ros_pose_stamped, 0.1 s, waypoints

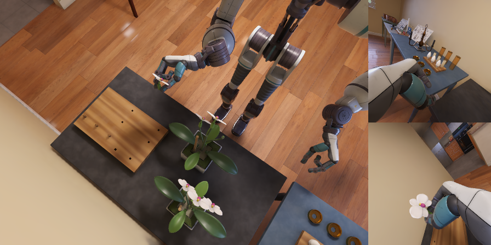R 513 -257 380, 96 5 -28, 4 -100 -4, 0, tips 21 44 153, 24 71 154, 9 56 79. L 342 426 134, 74 -27 -62, -35 -94 -1, 12, tips 21 -35 153, 23 -81 155, 9 -54 93. Base. Camera 786 56 1147, -26 -19 -95, -59 81 0
right_pose: {position: {x: 0.5127, y: -0.2567, z: 0.3803}, orientation: {x: -0.799, y: -0.003, z: -0.600, w: 0.027}}
right_gripper: {position: 0.0000}
right_thumb: {thumb_x: 0.0212, thumb_y: 0.0442, thumb_z: 0.1527}
right_index: {index_x: 0.0243, index_y: 0.0712, index_z: 0.1544}
right_middle: {middle_x: 0.0087, middle_y: 0.0555, middle_z: 0.0787}
left_pose: {position: {x: 0.3419, y: 0.4258, z: 0.1336}, orientation: {x: 0.884, y: -0.160, z: 0.433, w: 0.073}}
left_gripper: {position: 0.0119}
left_thumb: {thumb_x: 0.0212, thumb_y: -0.0350, thumb_z: 0.1530}
left_index: {index_x: 0.0234, index_y: -0.0807, index_z: 0.1548}
left_middle: {middle_x: 0.0088, middle_y: -0.0539, middle_z: 0.0932}
base: {forward: 0.0000, left: 0.0000, turn_left: 0.000}

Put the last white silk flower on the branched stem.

right_pose: {position: {x: 0.4796, y: -0.1850, z: 0.3793}, orientation: {x: -0.799, y: -0.010, z: -0.600, w: 0.034}}
right_thumb: {thumb_x: 0.0234, thumb_y: 0.0595, thumb_z: 0.1478}
right_index: {index_x: 0.0262, index_y: 0.0575, index_z: 0.1496}
right_middle: {middle_x: 0.0087, middle_y: 0.0555, middle_z: 0.0785}
left_pose: {position: {x: 0.3426, y: 0.4262, z: 0.1332}, orientation: {x: 0.884, y: -0.160, z: 0.432, w: 0.073}}
left_gripper: {position: 0.0116}
left_thumb: {thumb_x: 0.0210, thumb_y: -0.0348, thumb_z: 0.1530}
left_index: {index_x: 0.0234, index_y: -0.0806, index_z: 0.1548}
left_middle: {middle_x: 0.0088, middle_y: -0.0540, middle_z: 0.0934}
base: {forward: -0.0002, left: -0.0002, turn_left: -0.001}
